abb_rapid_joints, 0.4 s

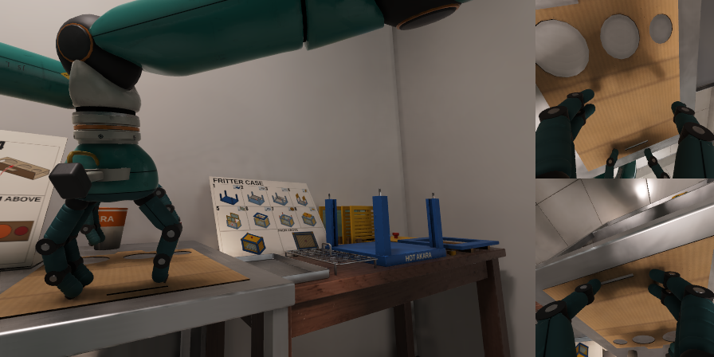R joints 148 3 -87 72 98 -79 -17, 405 257 24, 25 7 -97, -45 89 -6, 66, tips 0 -42 146, 12 41 146, -12 41 147. L joints 133 102 -91 102 -70 80 -32, 526 367 70, 15 -17 -97, 47 -85 22, 109, tips 0 75 145, 12 -51 150, -12 -50 150. Torso joints 285. Base. Head 15 -8. Camera 167 21 93, 96 25 14, 25 -97 0
T_ROB_R: MoveAbsJ [148.1,3.3,-86.7,72.1,97.7,-78.7,-17.0], vmax, fine, tool0;
T_ROB_R: g_MoveTo 66.1;
T_ROB_R: Set_thumb [0.0,-42.1,145.5];
T_ROB_R: Set_index [11.5,41.4,146.2];
T_ROB_R: Set_middle [-11.5,40.9,146.7];
T_ROB_L: MoveAbsJ [132.9,101.6,-90.9,102.2,-69.8,79.8,-32.3], vmax, fine, tool0;
T_ROB_L: g_MoveTo 108.5;
T_ROB_L: Set_thumb [0.0,75.0,145.4];
T_ROB_L: Set_index [11.5,-50.8,150.3];
T_ROB_L: Set_middle [-11.5,-50.5,150.1];
Set_torso [285.2];
Set_base [0.0,0.0,0.0];
Set_head [14.7,-7.8];

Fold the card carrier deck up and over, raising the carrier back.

T_ROB_R: MoveAbsJ [148.0,1.6,-87.9,70.9,97.3,-79.1,-17.0], vmax, fine, tool0;
T_ROB_R: g_MoveTo 73.2;
T_ROB_R: Set_thumb [0.0,-42.3,145.5];
T_ROB_R: Set_index [11.5,54.7,147.9];
T_ROB_R: Set_middle [-11.5,41.5,146.5];
T_ROB_L: MoveAbsJ [137.0,94.0,-96.8,87.2,-78.1,83.9,-27.9], vmax, fine, tool0;
T_ROB_L: g_MoveTo 106.4;
T_ROB_L: Set_thumb [0.0,75.1,145.3];
T_ROB_L: Set_index [11.5,-49.1,150.3];
T_ROB_L: Set_middle [-11.5,-48.5,150.1];
